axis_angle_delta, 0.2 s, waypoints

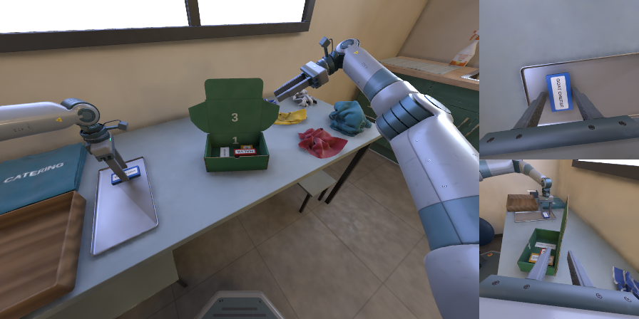R 784 -156 256, -7 84 -53, 100 8 -1, 43. L 575 469 28, -1 0 -100, -85 -52 1, 69. Base. Head 0 43. Camera 139 1 507, 73 0 -68, 0 -100 0

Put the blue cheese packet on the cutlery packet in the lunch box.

right position: -0.1 -0.1 0.0
left position: -0.1 0.0 -1.0; rotation: 0.31 -0.70 -0.65 0.6
base: 0.0 0.0 0.0
